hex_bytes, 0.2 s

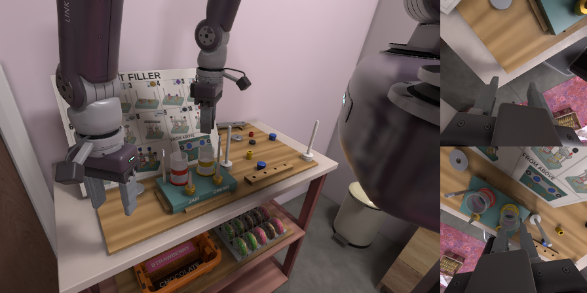R -17 255 562, -1 100 0, 22 0 97, 24. L -178 313 320, -1 100 0, 98 1 -20, 54. Base. Camera 438, 3 49 87, 100 -7 0

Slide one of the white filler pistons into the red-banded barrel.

6BC9B57B0807800819BF98008008008008008006C3800800800
